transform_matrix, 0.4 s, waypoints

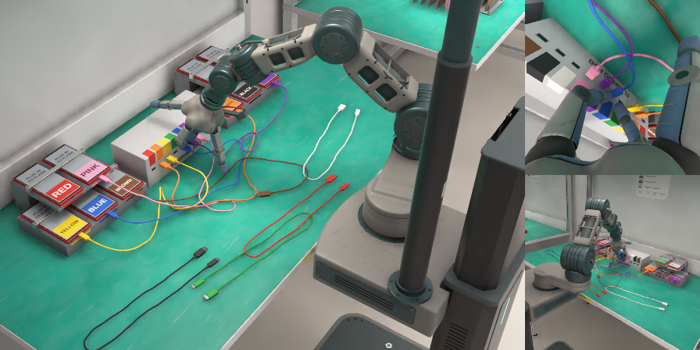R 643 14 79, 47 8 -88, -4 100 7, 13, tips 0 -16 158, 123 0 139, 0 16 157, -123 0 139. Base. Camera -368 1107 1201, 44 -63 -64, -82 -58 0
matrix: -0.880 -0.043 0.472 0.643 -0.004 0.996 0.084 0.014 -0.474 0.072 -0.877 0.079; gripper: 0.013; thumb: 0.000 -0.016 0.158; index: 0.123 0.000 0.139; middle: 0.000 0.016 0.157; ring: -0.123 0.000 0.139
base: 0.000 0.000 0.000

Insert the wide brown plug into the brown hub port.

matrix: -0.944 -0.019 0.330 0.623 -0.006 0.999 0.042 0.014 -0.331 0.038 -0.943 0.110; gripper: 0.026; thumb: 0.000 -0.022 0.157; index: 0.124 0.000 0.138; middle: 0.000 0.022 0.157; ring: -0.124 0.000 0.138
